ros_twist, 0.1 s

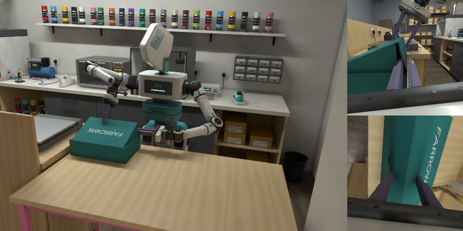R 502 -205 151, 49 2 -87, 87 4 49, 60. L 470 -21 112, 5 -100 0, -99 -5 12, 12. Base. Camera 1939 621 747, -91 -26 -32, -28 96 4

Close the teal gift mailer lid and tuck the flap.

right_twist: {linear: {x: 0.000, y: 0.000, z: 0.000}, angular: {x: 0.00, y: 0.00, z: 0.00}}
right_gripper: {position: 0.060}
left_twist: {linear: {x: 0.000, y: 0.000, z: 0.000}, angular: {x: 0.00, y: 0.00, z: 0.00}}
left_gripper: {position: 0.012}
cmd_vel: {linear: {x: 0.000, y: 0.000}, angular: {z: 0.00}}
